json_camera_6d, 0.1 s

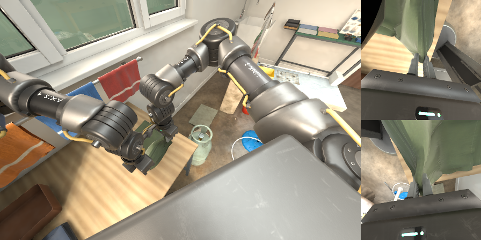R -67 89 582, 0 61 79, -81 -47 36, 10. L -145 186 483, 0 61 79, 81 47 -36, 13. Base. Head -25 53. Camera 723, 0 -61 -79
{"right": {"position": [-0.067, 0.089, 0.582], "rotation": [-0.589, 0.643, -0.489, -0.808, -0.467, 0.359], "gripper": 0.010}, "left": {"position": [-0.145, 0.186, 0.483], "rotation": [0.592, -0.640, 0.490, 0.806, 0.469, -0.360], "gripper": 0.013}, "base": [0.000, 0.000, 0.000], "head": [-0.436, 0.918]}

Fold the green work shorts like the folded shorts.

{"right": {"position": [-0.076, 0.065, 0.562], "rotation": [-0.589, 0.644, -0.488, -0.808, -0.467, 0.359], "gripper": 0.006}, "left": {"position": [-0.157, 0.161, 0.465], "rotation": [0.591, -0.640, 0.491, 0.806, 0.469, -0.360], "gripper": 0.007}, "base": [0.000, 0.000, 0.000], "head": [-0.436, 0.918]}
